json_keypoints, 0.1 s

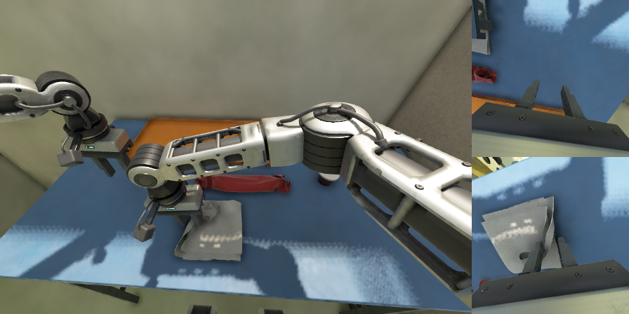R 318 126 27, 0 -15 -99, 1 99 -15, 30. L 400 311 112, 0 0 -100, 1 100 0, 44. Base. Camera 121 4 459, 70 3 -71, 4 -100 0
{"right": {"points": [318.4, 144.0, 145.3, 318.3, 101.0, 30.4, 318.7, 150.9, 22.8]}, "left": {"points": [400.0, 310.4, 231.6, 400.5, 342.4, 111.6, 399.8, 278.7, 111.6]}, "base": [0.0, 0.0, 0.000]}

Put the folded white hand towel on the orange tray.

{"right": {"points": [321.6, 160.1, 157.3, 321.6, 117.2, 42.4, 322.0, 167.1, 34.9]}, "base": [-0.1, 0.0, 0.000]}
